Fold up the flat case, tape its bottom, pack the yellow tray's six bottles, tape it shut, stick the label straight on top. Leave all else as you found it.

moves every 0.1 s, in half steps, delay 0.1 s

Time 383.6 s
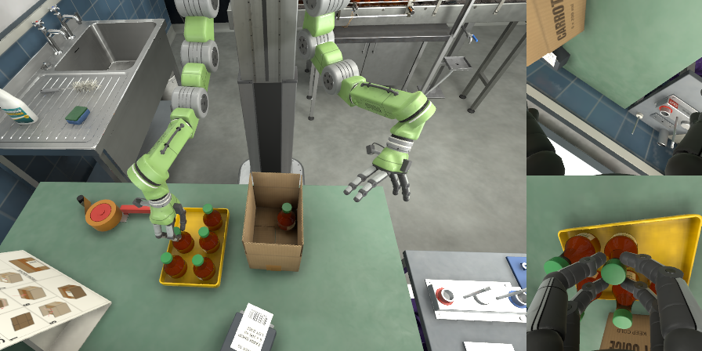C555 R422693333498598482514518597012t519485647i518513647m482515647r482485647e434639420 L572668344474579444585546525126t519600627i518398629m482400630r482602629e556639447

Rt500506497i500492497m500489496r500511496
Rt500509495i500487494m500485493r500515493
hold
Rt500508497i500488494m500487494r500514493
Ri500488494
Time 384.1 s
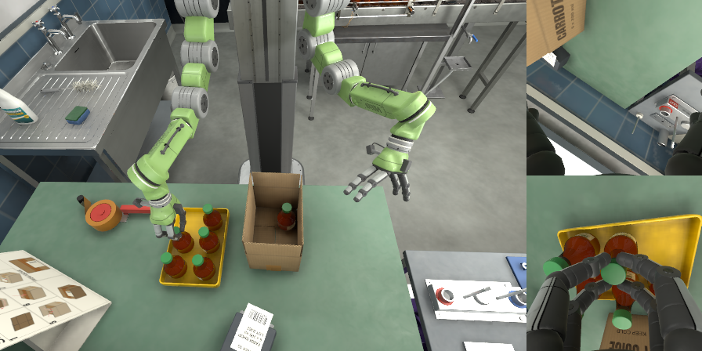C555 R422693333498598483514518597005t519489645i518510645m482510645r482489645e434639421 L572668344474579444585546525126t519600627i518398629m482400630r482602629e556639447

hold
Rm500487495r500514494
R500498502
hold
hold
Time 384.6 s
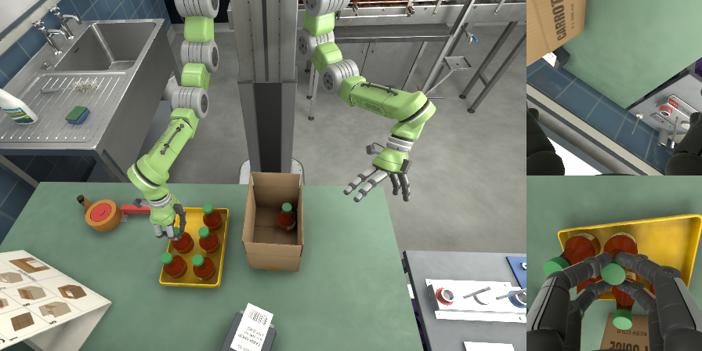C555 R422693333498598482514518597004t519490645i518510645m482509645r482489645e434639420 L572668344474579444585546525126t519600627i518398629m482400630r482602629e556639447

hold
R500494504
R500484504
R500462504
R500438502
R498416502498500500500t499507497i500487494m500487494r500515493
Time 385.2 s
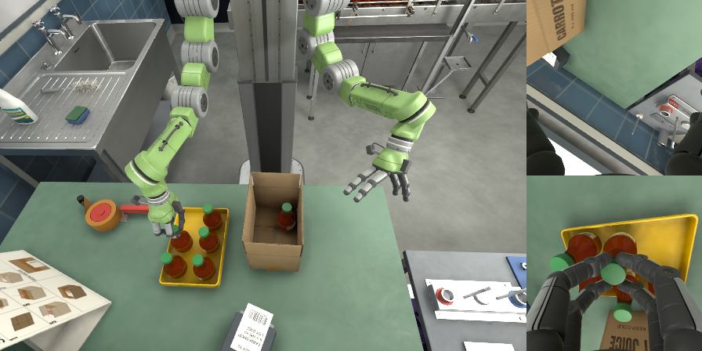C555 R422684333498598482514518597004t519490645i518510645m482510645r482489645e434637420 L572668344474579444585546525126t519600627i518398629m482400630r482602629e556639447

R500402504496500500500t499509496i500485493m500484493r500518492
R502396504496500502500t499511495i500483492m500482491r500520490
R504394504496500502500i500482491m500481490r500521489
R508396504496500500500r500520490
R518398503494500500500m500482491
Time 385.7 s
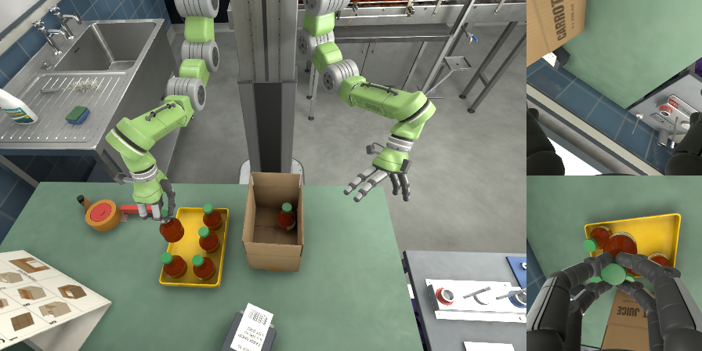C555 R423659333497598478514522597003t519490645i518510645m482509645r482490645e434627418 L572668344474579444585546525126t519600627i518398629m482400630r482602629e556639447

R528402503492500500500t499510495r500519490
R534402503490500500500
R542412505490500502500i501483492m501483492
R552426506492500502500
R564444506494498500500
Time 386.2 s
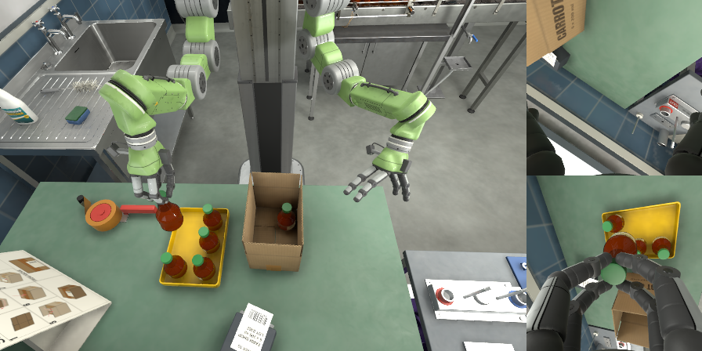C555 R433636333495595470513530594003t519490645i518510645m482509645r482490645e440617418 L572668344474579444585546525126t519600627i518398629m482400630r482602629e556639447

R578462504496498500500
R588478503498498500500e544494495 Le502498496
R596490505500496500500
R600496505
R600496505500498498500
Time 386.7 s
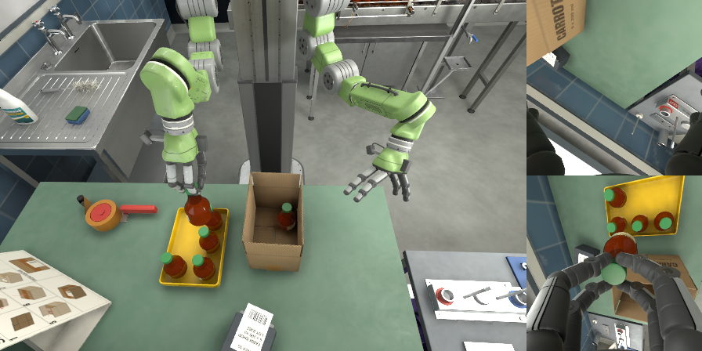C555 R457630334496595468511532594003t519490645i518510645m482509645r482490645e452614417 L572668344474579444585546525126t519600627i518398629m482400630r482602629e556639447

R600498507498496498500
R600498507i501483492m501483492r501518491
R600496505500496500500
R600496505
R600496505
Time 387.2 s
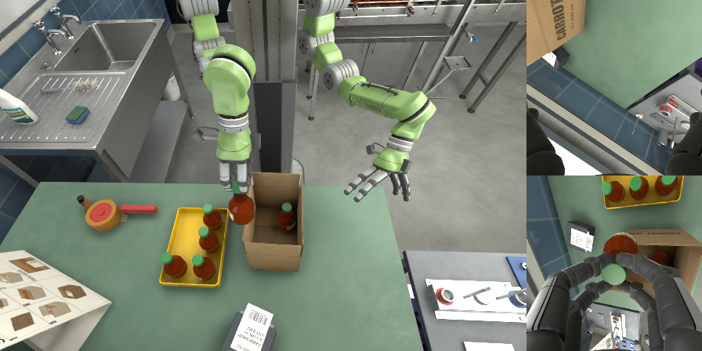C555 R486630334497595468508532594003t519490645i518510645m482509645r482490645e466610417 L572668344474579444585546525126t519600627i518398629m482400630r482602629e556639447

R600498505498498498500
R588496507498496498500
R566496506
R538496505
R512496504
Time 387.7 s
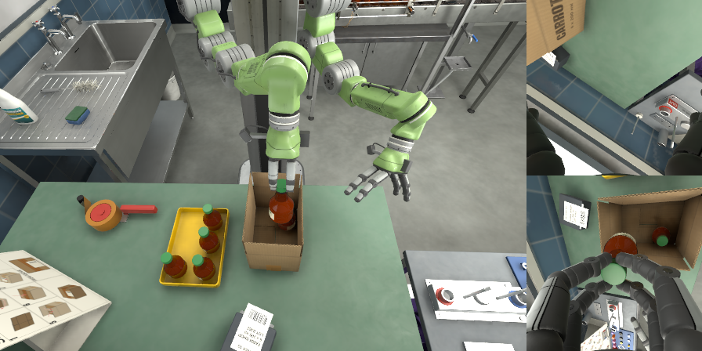C555 R507630335497595468507532594003t519490645i518510645m482509645r482490645e476605417 L572668344474579444585546525126t519600627i518398629m482400630r482602629e556639447

hold
hold
hold
hold
hold
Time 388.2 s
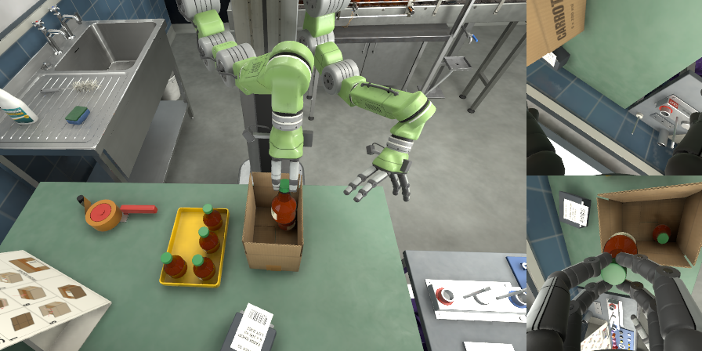C555 R507630334498595468507532594003t519490645i518510645m482509645r482490645e476606417 L572668344474579444585546525126t519600627i518398629m482400630r482602629e556639447

R498496506
hold
hold
hold
R498520502502500500500t499509496i501484492m501484492r501518491
R500546502506500500500
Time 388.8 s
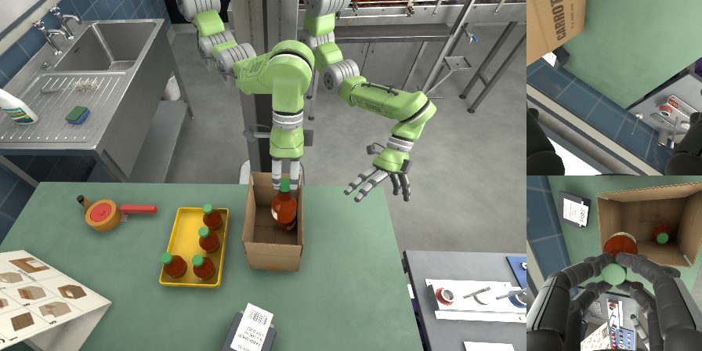C555 R507632335498595468507532595003t519490645i518510645m482509645r482490645e476606417 L572668344474579444585546525126t519600627i518398629m482400630r482602629e556639447

R504574502510500500500i501483492m501484492r501518491
R506592500512500500500i501483492m501483492r501518491
R504604498514500500500i501483492m501483492r501518491
R502602496512498498500i501483492m501484492r501518491
R498598496508500498500i501484492m501484492r501518491
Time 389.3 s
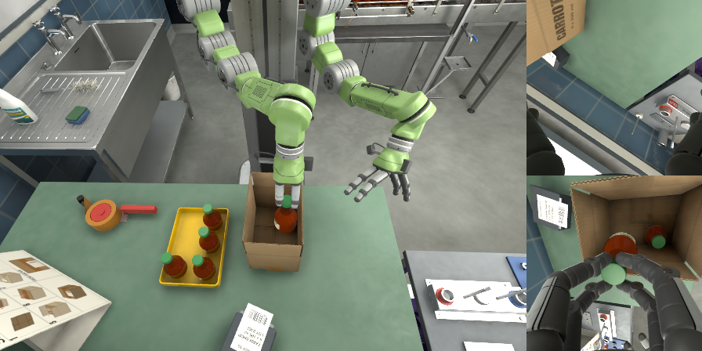C555 R509655334498598479507521597003t519490645i518510645m482509645r482490645e476613414 L572668344474579444585546525126t519600627i518398629m482400630r482602629e556639447

R496596500506500498500i501484492m501484492r501518491
R496590502i501484492m501484492r501518491
R498586502i501484492m501484492r501518491
R498578502i501484492m501484492r501518491
R498568504i501484492m501484492r501518491
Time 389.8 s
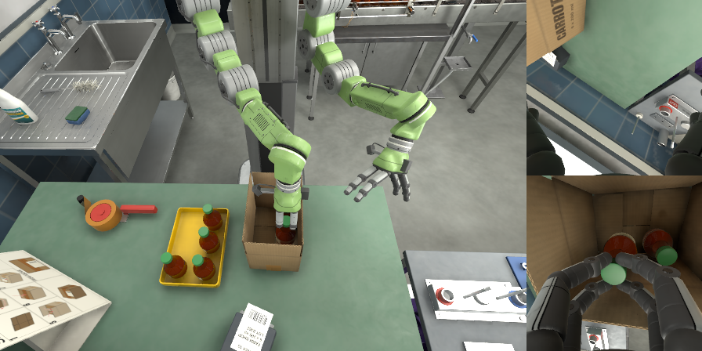C555 R509681333499599483507517598004t519490645i518510645m482509645r482490645e476621414 L572668344474579444585546525126t519600627i518398629m482400630r482602629e556639448

R498548508i501484492m501484492r501518491
R498530516i501484492m501484492r501518491
R499512526i501484492m501484492r501518491
R499500536i501484492m501484492r501518491
R499500534i502484492m502484492r502518491
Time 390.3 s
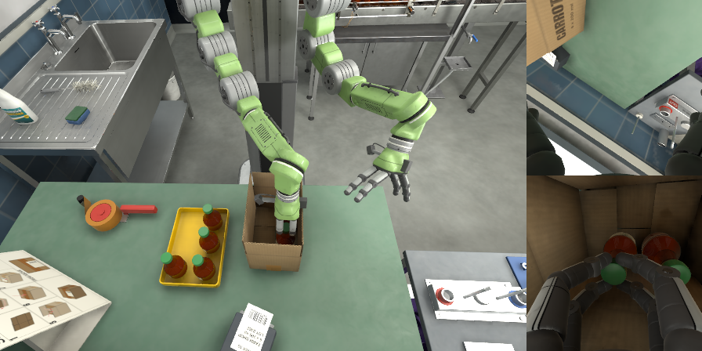C555 R509691337499598483507518598004t519490645i518510645m482509645r482490645e475629418 L572668344474579444585546525126t519600627i518398629m482400630r482602629e556639447

R499506526i502484492m502484492r502518491
R498510514i502484491m502484492r502518491
R498512506t499507496i501487494m501488494r501514494
Rt500502499i500496498m500496498r500505498
Rt500499500i500501500m500501500r500499500
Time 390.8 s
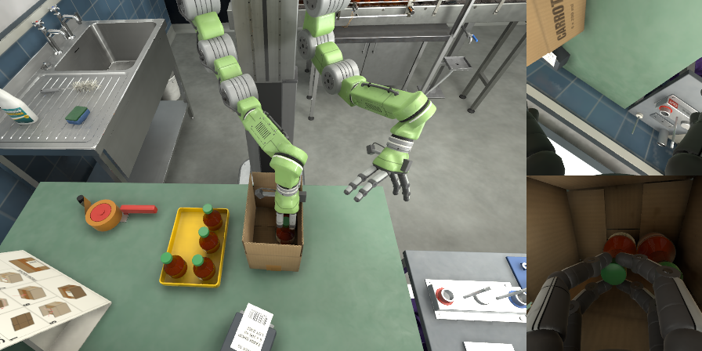C555 R509693340499598482507518598004t519490645i518509645m482509645r482490645e474632421 L572668344474579444585546525126t519600627i518398629m482400630r482602629e556639447

Rt500499500i500502500m500501500r500499500
Rt500498500i500502500m500502500r500499500
Rt500498500i500502500m500502500r500498500
Rt500494501i500506501m500508501r500494500
Rt499490501i500510501m500511501r500491500
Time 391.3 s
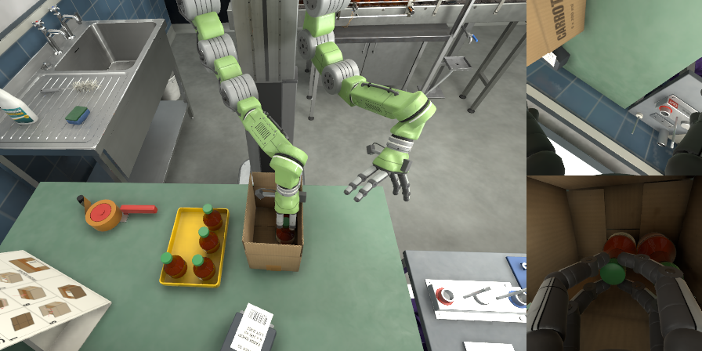C555 R509693341499598482507518598010t519487645i518512645m482512645r482486646e474632421 L572668345474578444585546525126t519600627i518398629m482400630r482602629e556639447

Rt499489501i500509501m500509501r500490500
Rr500491501
R498498504500500500500t500499501i500502501r500497501
Rr500501501
R498498502
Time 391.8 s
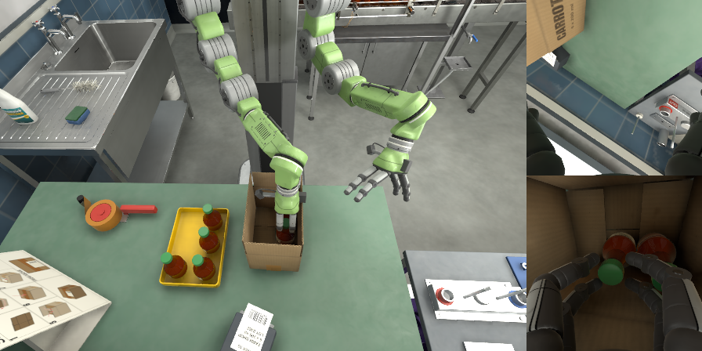C555 R509694341499598483507517598030t519476647i518522646m482522646r482475647e474632421 L572668344474579444585546525126t519600627i518398629m482400630r482602629e556639447

Rt500501500r500502500
hold
R498494502e502484496
R498482504e502484496
R498466504
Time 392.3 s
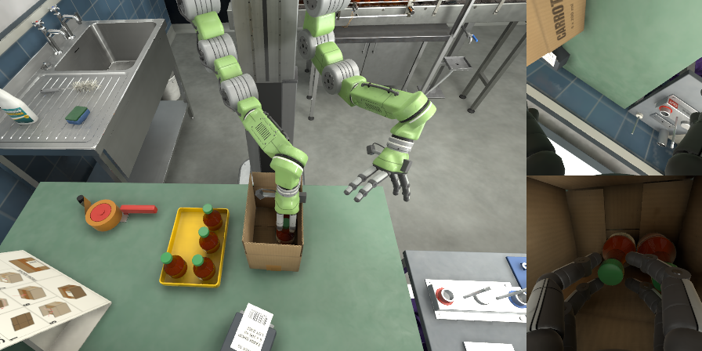C555 R509692340499598483507517598028t519478647i518522647m482522646r482478647e474630421 L572667344474578444585546525126t519600627i518398629m482400630r482602629e556638448

R498446504
R498422502498500500500
R498406502496500500500
R496398502496500500500
R494396500496500500500
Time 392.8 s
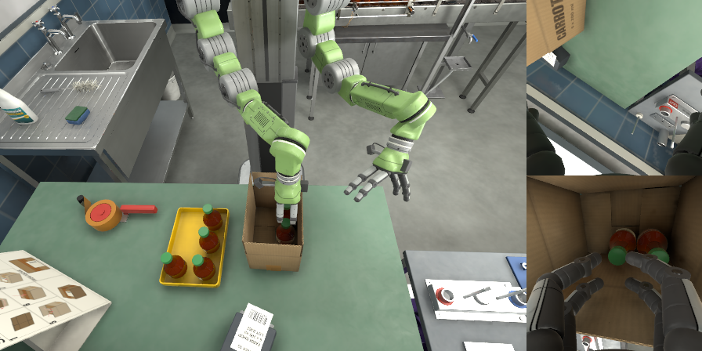C555 R509674341499598480507520598028t519478647i518522647m482522646r482478647e474624421 L572668344474579444585546525126t519600627i518398629m482400630r482602629e556638448

R488402500496500502500
R466426495496502502500
R440452488496502500500
R413478483496502500500
R397492477494502500500
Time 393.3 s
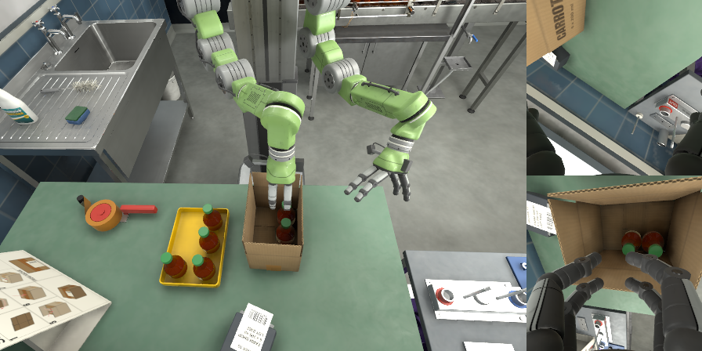C555 R500654338498597476507524597028t519478647i518522647m482522646r482478647e469620420 L572668345474578444585546525126t519600627i518398629m482400630r482602629e556638448

R393502477494504500500
R393502477
R393502477496502502500
R393500477494504502500
R395500477494504502500
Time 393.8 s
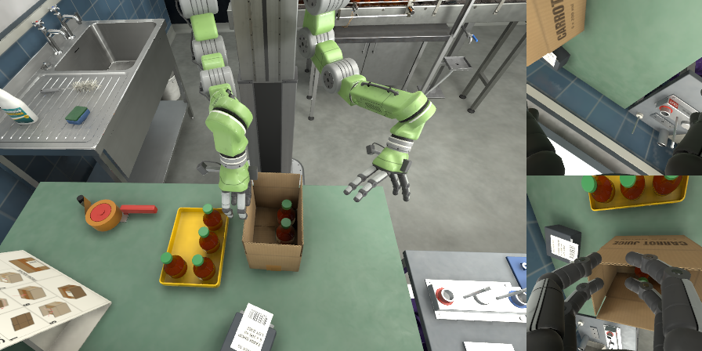C555 R472655331497596472510528595028t519478647i518522647m482522646r482478647e456624419 L572668344474579444585546525126t519600627i518398629m482400630r482602629e556638448

R395500477494502500500
R393502477494502500500
R395504479494504502500
R403516481
R413530483496502500500
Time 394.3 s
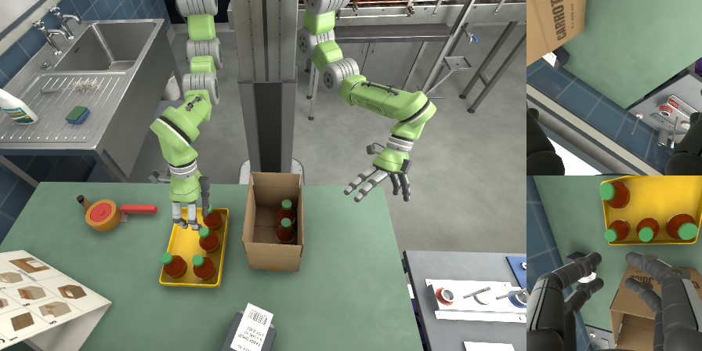C555 R443656324496595468512533594028t519478647i518522647m482522646r482478647e443625416 L572668344474579444585546525126t519600627i518398629m482400630r482602629e556638448

R427548484
R438562486
R444572488
R448574488
R460562491
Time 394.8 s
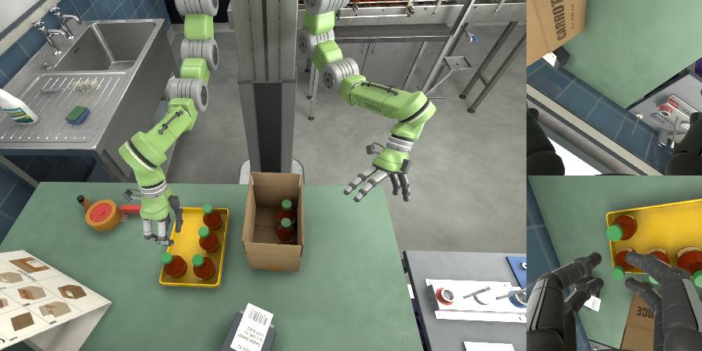C555 R425672319496594467513533593028t519478647i518522647m482522646r482478647e435629415 L572668344474579444585546525126t519600627i518398629m482400630r482602629e556638448

R472544495
R486522500
R496504502
hold
hold
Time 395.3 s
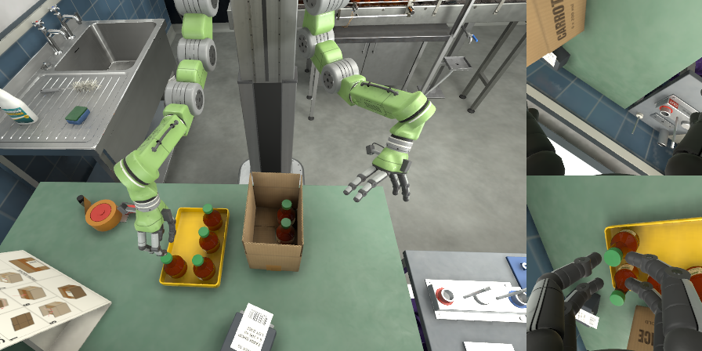C555 R420680318496594467513534593028t519478647i518522647m482522646r482478647e433631415 L572668344474579444585546525126t519600627i518398629m482400630r482602629e556638448

hold
hold
R500500502
hold
R502498502
hold
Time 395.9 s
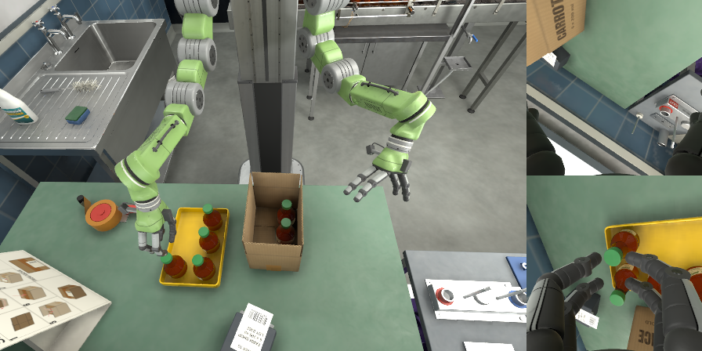C555 R420680318496594466513534593028t519478647i518522647m482522646r482478647e434631415 L572668344474579444585546525126t519600627i518398629m482400630r482602629e556638448

hold
hold
R498532490
R495562478
R495562480
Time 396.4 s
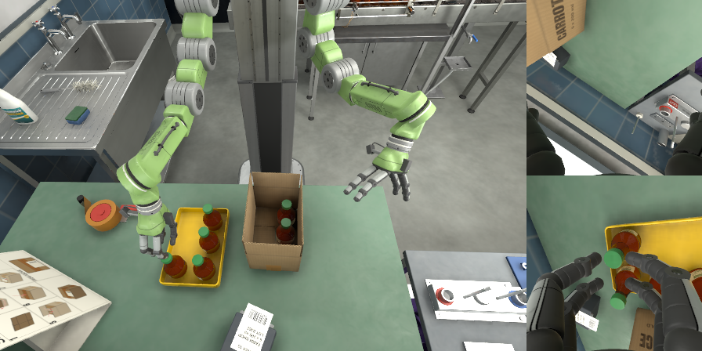C555 R420687315496594467513534593028t519478647i518522647m482522646r482478647e433630413 L572668345474578444585546525126t519600627i518398629m482400630r482602629e556638448

R498542486
R500520496
R500504502
hold
Rt500503500i500497500m500498501r500503500
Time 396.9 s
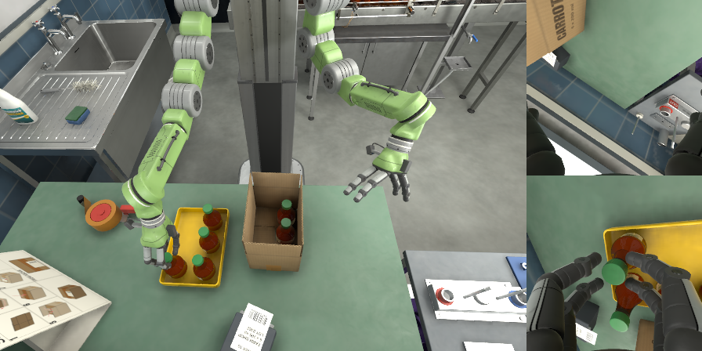C555 R419693313496594467513534593028t519478647i518522647m482522646r482478647e433628411 L572668344474579444585546525126t519600627i518398629m482400630r482602629e556638448

Rt500509500i500495500m500493501r500509500
Rt500508500i500495500m500490500r500507500
Ri500495500m500494500r500506500
Rt500504500i500495500m500495500r500505500
Ri500495500m500499500r500501500
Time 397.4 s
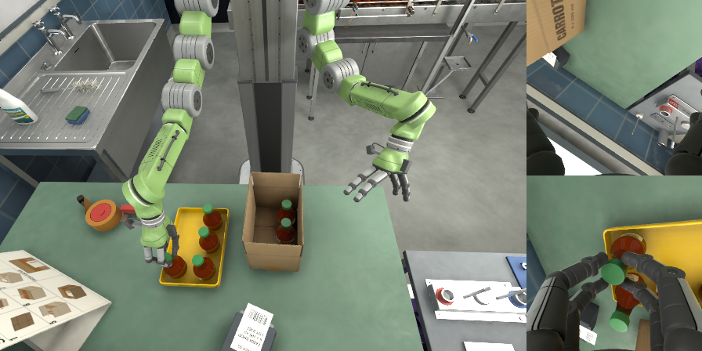C555 R420693313496594466513534593013t519486647i518515647m482515647r482485647e433628411 L572668344474579444585546525126t519600627i518398629m482400630r482602629e556638448

Rt500505498i500494498m500491497r500508497
Rt500508496i500490495m500486494r500513494
Rt500508496i500489495m500486494r500514494
Ri500491496r500512495
R500498502t499507498i500491497m500488495r500511496
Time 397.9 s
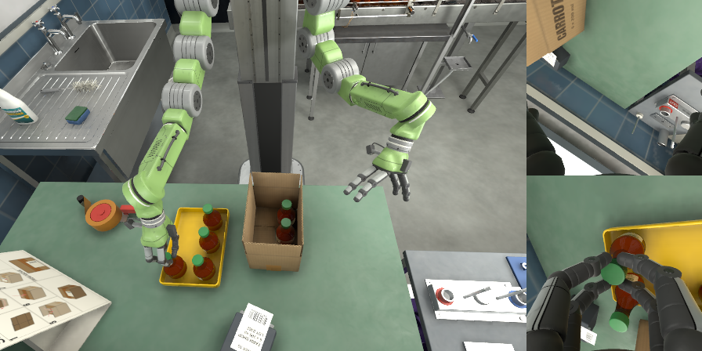C555 R419693313496594467513534593005t519490645i518511645m482511646r482489646e433628411 L572668344474579444585546525126t519600627i518398629m482400630r482602629e556638448

Rt499507497i500491496m500487495r500512495
hold
Rt499506498i500491497m500488496r500511496
Ri500493497m500489496r500510496
R500500504t499505498m500490496
R500498504t499505498i500494498m500491496r500509497
R500490504t499504498i500495498m500492497r500508497
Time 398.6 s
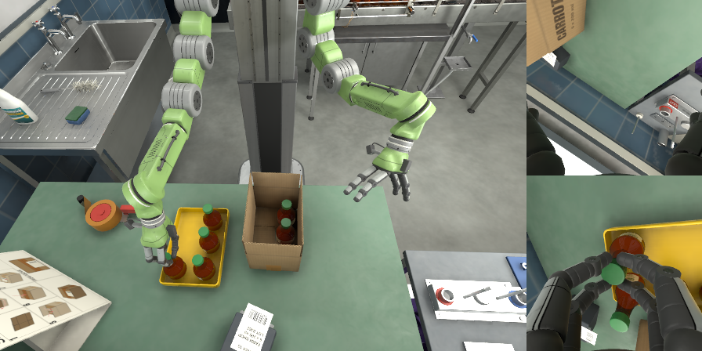C555 R419693312496594466513534593004t519490646i518510645m482511646r482489646e433628410 L572668344474579444585546525126t519600627i518398629m482400630r482602629e556638448

R500476504t499503499i500496499m500493498r500507498
R500448502
R498424504
R500404504m500492497
R500394504t499502499i500497499m500494497r500505498e500470492
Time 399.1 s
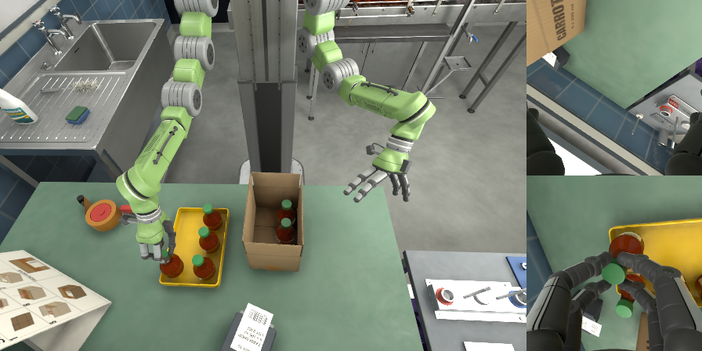C555 R419682313496594466513534593005t519490646i518511646m482512647r482489646e433626411 L572668344474579444585546525126t519600627i518398629m482400630r482602629e556638448

R502390504i500498500m500495498r500504499e500464488
R506392504t499501500i500499500m500496499r500503499
R516394504t499500500m500496499r500502499
R526398507i500500499m500497499
R534398509r500502499
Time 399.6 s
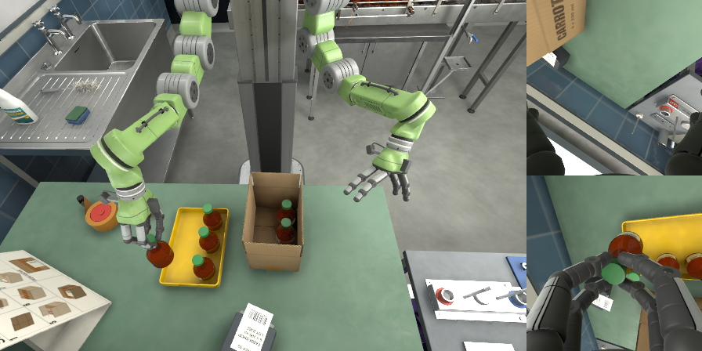C555 R422654313495594466513534593006t519490646i518512646m482512647r482488647e434615408 L572668344474579444585546525126t519600627i518398629m482400630r482602629e556638448

R540404511500500500500r500502499
R550420512t499500500
R562434512t499501500i500499500
R574456514500498500500i500498500m500496498r500503499
R587474517t499502499m500495498r500504499
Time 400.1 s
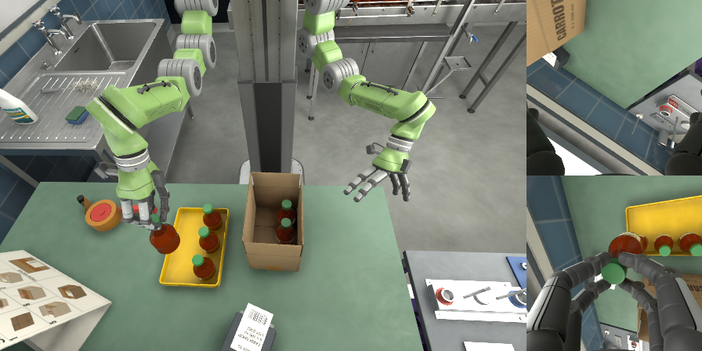C555 R438632315495594466512535593007t519490647i518512646m482512647r482488647e442606407 L572668344474579444585546525126t519600627i518398629m482400630r482602629e556638448

R597490519502498500500t499501499m500496498r500503499
R601494521502498500500i500499500
R603496521500496500500m500497499r500502499
R601498521m500496499
R601496519500498498500t499502499i500497499m500495498r500504498
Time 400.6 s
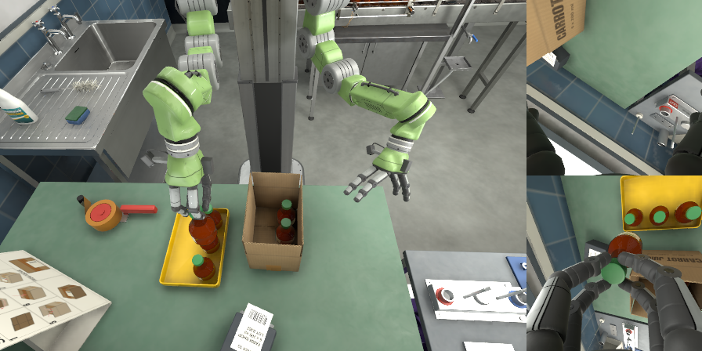C555 R462631320496594466510534593007t519489646i518512646m482512647r482488647e456606410 L572668344474579444585546525126t519600627i518398629m482400630r482602629e556638448

R601496519500496498500
R599498521
R599498521500498500500t499503499i500497499m500494498r500505498
R601494521i500496499r500506498e554490500 Le502498496
R597494519500496498500i500496498m500493497e552488500
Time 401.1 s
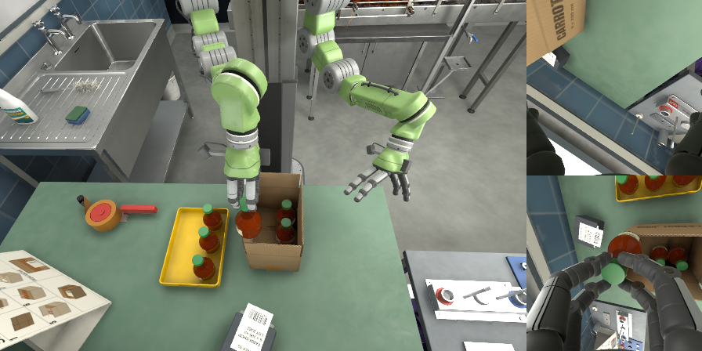C555 R490630324496594466508534594006t519490646i518512646m482512647r482488646e470603412 L572668344474579444585546525126t519600627i518398629m482400630r482602629e556638448

R579496518e540484503
R554496512i500497499m500494498r500505498
R526498509t499502499m500495498r500504498
hold
hold
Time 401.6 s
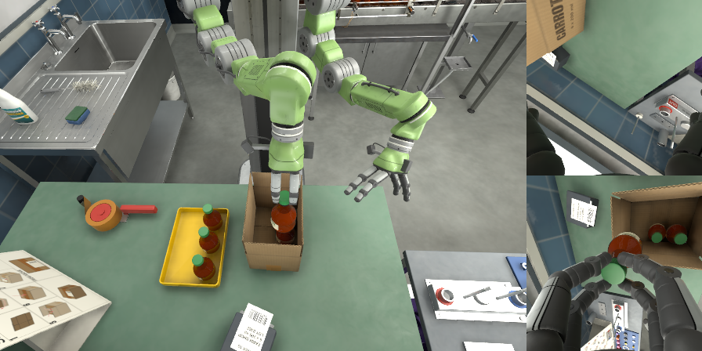C555 R507630327498594466507534594006t519490646i518512646m482512647r482488646e477600413 L572668344474579444585546525126t519600627i518398629m482400630r482602629e556638448

hold
Rm500494498r500505498
Rt499503499
Ri500496499
R496496506
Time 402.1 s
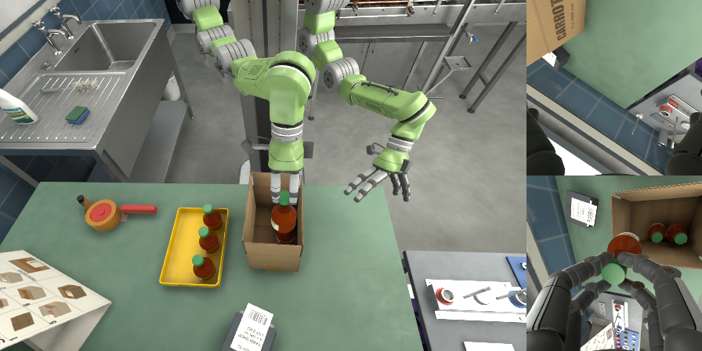C555 R507630327498594466507534594006t519490646i518512646m482512647r482488646e476600413 L572668344474579444585546525126t519600627i518398629m482400630r482602629e556638448

hold
R494496504498500500500t499502499i500497499
Ri500498499m500495498r500504499
Rm500496498r500503499
R500510504t499501499i500499499
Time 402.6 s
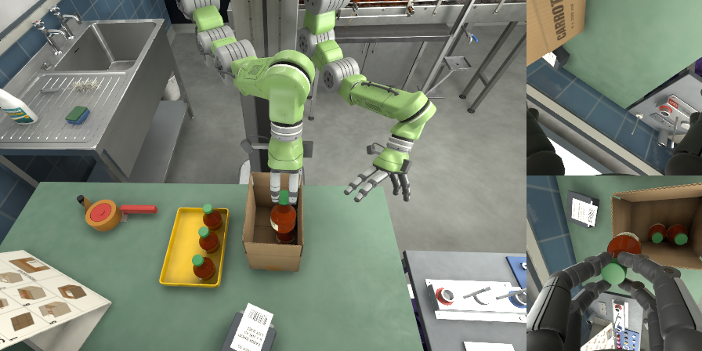C555 R506630327498594466507534594006t519490646i518512646m482512647r482488646e476601413 L572668344474579444585546525126t519600627i518398629m482400630r482602629e556638448

R502532502t499501500
R502560500t499502499i500498499m500495498r500504498
R504584498t499504498i500494498m500492497r500508497
R504600494t499505498
R502604492m500491497
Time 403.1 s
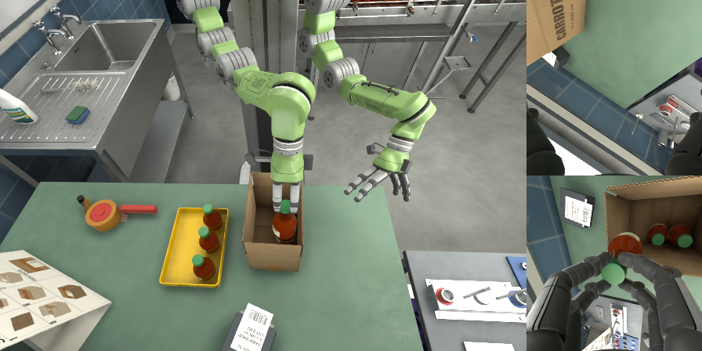C555 R508646326498594466507534594006t519490646i518512646m482512646r482489646e476611414 L572668344474579444585546525126t519600627i518398629m482400630r482602629e556638448

R500602490i500494498r500508497
R498598490
R498592494i500495498m500492497r500507497
R496588500t499503499m500493497r500506498
R496582504t499502499i500496499m500494498r500505498
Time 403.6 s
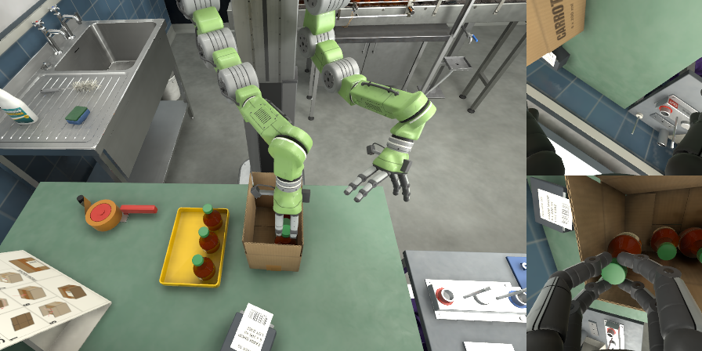C555 R508673323497594466507534594005t519490646i518512646m482511647r482489646e476620414 L572668344474579444585546525126t519600627i518398629m482400630r482602629e556638448

R496574504i500497499
R498558504m500495498r500504498
R498542504i500498499
R498526502
R498518504
